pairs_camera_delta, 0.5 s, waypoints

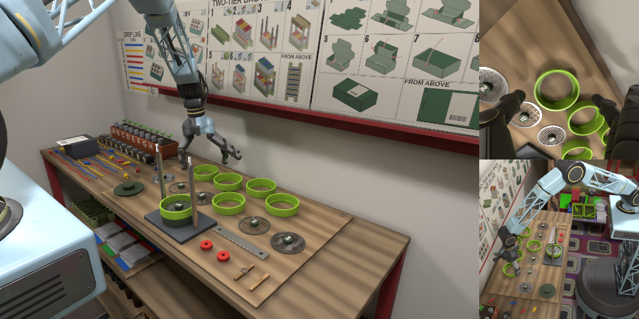R -129 8 1113, 12 92 38, 99 -14 4, 125, tips 0 -76 176, 30 123 159, 0 73 178, -30 125 157. Base. Camera 1275, -2 -93 -38

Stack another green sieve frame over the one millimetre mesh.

position x=+1 y=+15 z=+6 rotation rx=+0.2 ry=-0.1 rz=-0.3 grip=-12 thumb thumb_x=+0 thumb_y=+9 thumb_z=+0 index index_x=+0 index_y=+2 index_z=-1 middle middle_x=+0 middle_y=-6 middle_z=-1 ring ring_x=+0 ring_y=+0 ring_z=+0 | base forward=+0 left=+0 turn_left=-0.1
